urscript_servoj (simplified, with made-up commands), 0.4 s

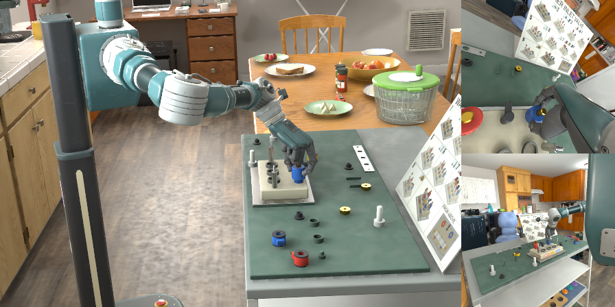R joints 72 84 -89 125 42 -81 100, 437 -384 890, 1 1 -100, 62 -78 -1, 27, tips 15 25 124, 24 67 125, 6 69 125, -10 43 56, -22 42 51. Torso joints 674. Base. Camera -216 -1800 1548, 29 88 -36, 94 -33 -5
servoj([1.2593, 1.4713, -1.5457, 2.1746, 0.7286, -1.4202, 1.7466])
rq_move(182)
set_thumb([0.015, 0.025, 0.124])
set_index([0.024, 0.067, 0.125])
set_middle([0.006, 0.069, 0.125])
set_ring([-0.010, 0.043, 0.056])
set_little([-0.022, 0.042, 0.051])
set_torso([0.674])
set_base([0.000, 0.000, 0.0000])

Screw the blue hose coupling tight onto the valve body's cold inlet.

servoj([1.4353, 1.2023, -1.6896, 1.9389, 1.0543, -1.8860, 2.5029])
rq_move(221)
set_thumb([0.018, 0.047, 0.118])
set_index([0.022, 0.057, 0.122])
set_middle([0.006, 0.059, 0.122])
set_little([-0.021, 0.041, 0.052])
set_torso([0.676])
set_base([0.000, 0.000, 0.0005])
